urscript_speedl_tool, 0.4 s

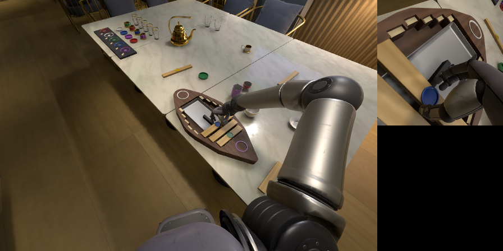R 147 614 448, 10 99 -14, -64 17 75, 38, tips 13 13 105, 18 65 105, 3 64 106, -8 34 55. Base. Head -15 55. Camera 674, 0 82 57, 100 0 0

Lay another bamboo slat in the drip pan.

speedl(in_tool([-0.151, -0.067, -0.047, -0.12, 0.06, 0.70]), a=5)
rq_move(132)
set_thumb([0.000, 0.000, 0.000])
set_index([0.000, 0.000, 0.000])
set_middle([0.000, 0.000, 0.000])
set_ring([0.000, 0.000, 0.000])
set_base([0.000, 0.000, 0.000])
set_head([0.00, 0.00])
